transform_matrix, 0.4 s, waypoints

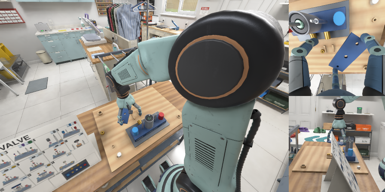R 379 51 160, -6 -8 -100, 62 78 -10, 126, tips 0 -62 150, 68 33 147, -68 32 147. Base. Camera 43 165 634, 60 -39 -69, -55 -84 0
matrix: -0.785 0.616 -0.058 0.379 0.619 0.781 -0.079 0.051 -0.003 -0.097 -0.995 0.160; gripper: 0.126; thumb: 0.000 -0.062 0.150; index: 0.068 0.033 0.147; middle: -0.068 0.032 0.147
base: 0.000 0.000 0.000

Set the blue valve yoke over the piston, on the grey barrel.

matrix: -0.335 0.939 -0.076 0.310 0.942 0.333 -0.032 0.001 -0.004 -0.082 -0.997 0.220; gripper: 0.108; thumb: 0.000 -0.059 0.150; index: 0.046 0.027 0.151; middle: -0.046 0.026 0.151
